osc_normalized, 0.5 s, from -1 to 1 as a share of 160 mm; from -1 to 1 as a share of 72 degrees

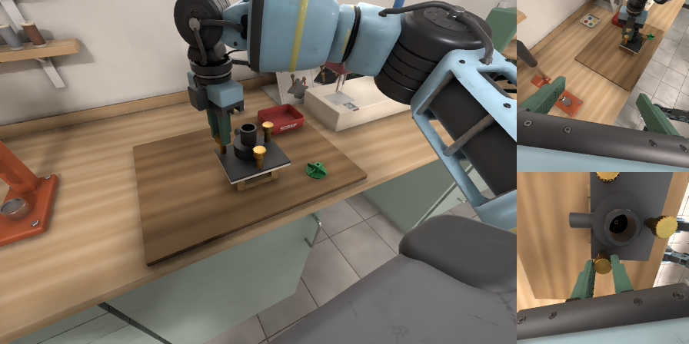R 571 -156 1027, 0 1 -100, -98 -21 0, 25. L 484 240 1274, 37 -65 -67, -92 -36 -16, 110. Base. Head -29 45. Camera 189 -39 1304, 63 -34 -70, -48 -88 0

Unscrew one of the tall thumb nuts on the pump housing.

[0.000, 0.000, 0.000, -0.004, -0.006, 0.829, 0.64, 0.000, 0.000, 0.000, 0.000, 0.000, 0.000, -1.00, 0.000, 0.000, 0.000, 0.000, 0.000]
